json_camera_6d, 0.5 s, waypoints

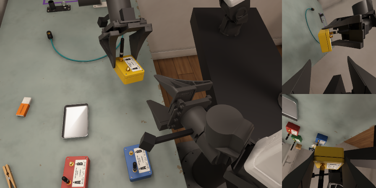R -47 -85 577, 18 97 13, 89 -22 39, 55. L 31 -6 500, -43 -65 62, 19 -74 -64, 75. Camera 559, 1 -56 -83
{"right": {"position": [-0.047, -0.085, 0.577], "rotation": [-0.414, -0.048, 0.909, 0.892, -0.221, 0.394], "gripper": 0.055}, "left": {"position": [0.031, -0.006, 0.500], "rotation": [-0.881, 0.159, -0.445, 0.191, -0.742, -0.643], "gripper": 0.075}}

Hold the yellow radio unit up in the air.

{"right": {"position": [-0.047, -0.085, 0.576], "rotation": [-0.423, -0.040, 0.905, 0.888, -0.219, 0.405], "gripper": 0.045}, "left": {"position": [-0.001, -0.045, 0.541], "rotation": [-0.887, 0.210, -0.411, 0.149, -0.713, -0.685], "gripper": 0.070}}
